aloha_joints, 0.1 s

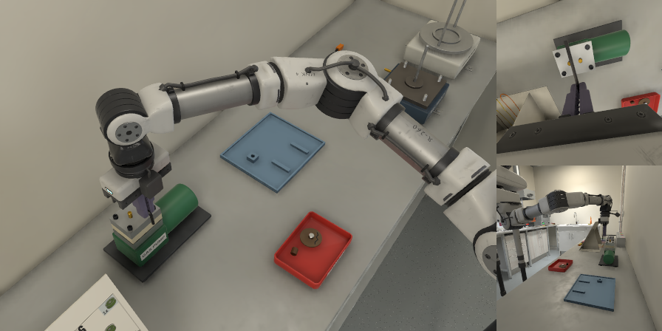R joints 17 104 -90 76 103 -94 63, 798 221 182, 0 0 -100, -7 -100 0, 4. Torso joints 612. Base. Camera 379 533 866, 36 -55 -75, -82 -57 3
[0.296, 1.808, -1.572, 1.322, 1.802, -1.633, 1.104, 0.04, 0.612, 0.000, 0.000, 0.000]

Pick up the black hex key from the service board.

[0.295, 1.811, -1.568, 1.320, 1.804, -1.640, 1.104, 0.00, 0.612, 0.000, 0.000, 0.000]
